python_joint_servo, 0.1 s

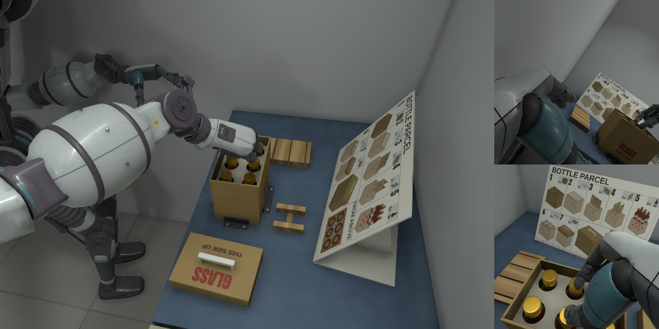R joints 80 80 -81 125 46 -52 92, 611 -333 180, 13 39 -91, 91 -40 -5, 17, tips 21 32 153, 23 85 155, 9 53 88. L joints -19 5 0 138 66 -38 11, 407 46 144, 29 -91 -28, -94 -23 -24, 119, tips 21 13 152, 30 -130 154, 6 -130 154. Torso joints 539. Camera 528 -943 776, 11 69 -72, 98 -20 -3
right.servo_j([1.390, 1.392, -1.413, 2.177, 0.805, -0.899, 1.602])
right.gripper.move(0.017)
right.move_thumb(0.021, 0.032, 0.153)
right.move_index(0.023, 0.085, 0.155)
right.move_middle(0.009, 0.053, 0.088)
left.servo_j([-0.337, 0.088, 0.004, 2.405, 1.147, -0.661, 0.185])
left.gripper.move(0.119)
left.move_thumb(0.021, 0.013, 0.152)
left.move_index(0.030, -0.130, 0.154)
left.move_middle(0.006, -0.130, 0.154)
torso.move(0.539)

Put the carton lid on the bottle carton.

right.servo_j([1.407, 1.399, -1.394, 2.188, 0.840, -0.921, 1.583])
right.move_middle(0.009, 0.053, 0.090)
left.servo_j([-0.338, 0.088, 0.004, 2.405, 1.148, -0.660, 0.185])
